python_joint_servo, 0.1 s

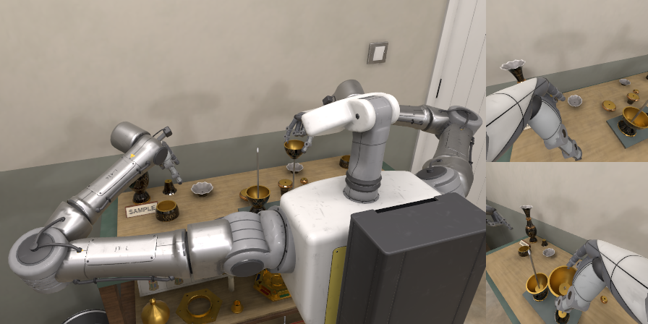R joints 72 68 -47 135 79 -61 79, 532 -67 1060, -17 47 -87, 94 34 0, 42, tips 12 10 134, 17 89 135, 7 49 67, -11 47 60. L joints 19 87 2 133 89 -62 63, 531 320 1035, 0 -50 -87, -100 0 1, 68, tips 9 7 133, 16 -109 135, 7 -47 80, -11 -43 71. Torso joints 606. Base. Camera -466 381 1593, 85 -23 -48, -27 -96 -3
right.servo_j([1.251, 1.182, -0.824, 2.364, 1.385, -1.069, 1.372])
right.gripper.move(0.042)
right.move_thumb(0.012, 0.010, 0.134)
right.move_index(0.017, 0.089, 0.135)
right.move_middle(0.007, 0.049, 0.067)
right.move_ring(-0.011, 0.047, 0.060)
left.servo_j([0.334, 1.519, 0.032, 2.316, 1.547, -1.079, 1.092])
left.gripper.move(0.068)
left.move_thumb(0.009, 0.007, 0.133)
left.move_index(0.016, -0.109, 0.135)
left.move_middle(0.007, -0.047, 0.080)
left.move_ring(-0.011, -0.043, 0.071)
torso.move(0.606)
base.move(0.000, 0.000, 0.000)

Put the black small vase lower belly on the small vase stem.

right.servo_j([1.173, 1.168, -0.857, 2.387, 1.282, -1.039, 1.382])
right.gripper.move(0.027)
right.move_thumb(0.014, 0.048, 0.127)
right.move_index(0.020, 0.053, 0.128)
right.move_middle(0.007, 0.048, 0.068)
right.move_ring(-0.011, 0.046, 0.060)
left.servo_j([0.335, 1.519, 0.031, 2.316, 1.547, -1.079, 1.092])
left.move_middle(0.007, -0.047, 0.079)
